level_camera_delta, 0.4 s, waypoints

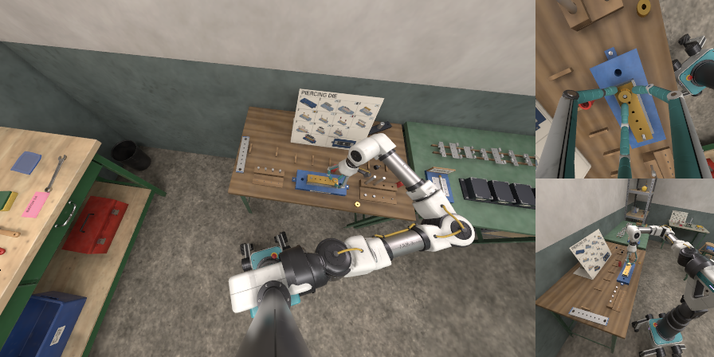R 348 868 339, -1 100 0, -87 -1 -49, 32, tips 0 -23 199, 20 11 200, -19 11 199. Base. Camera 938, -1 93 37, 100 1 0

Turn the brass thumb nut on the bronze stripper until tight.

R500500500500498500490t500505500i495497500m504498500 B500500500
